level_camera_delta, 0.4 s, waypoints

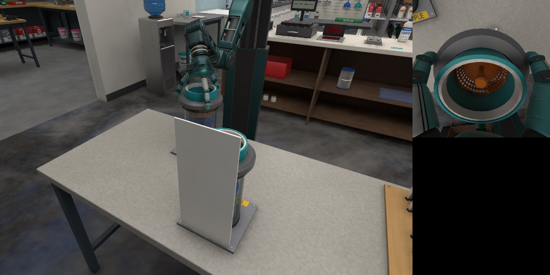R -17 376 875, 0 100 -1, -28 1 96, 148, tips 0 -91 148, 79 45 148, -79 45 148. Base. Camera 620, 1 54 84, 100 -1 0

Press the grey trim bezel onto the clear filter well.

R501494500501500499500t500532507i454474508m545475507 B500500500
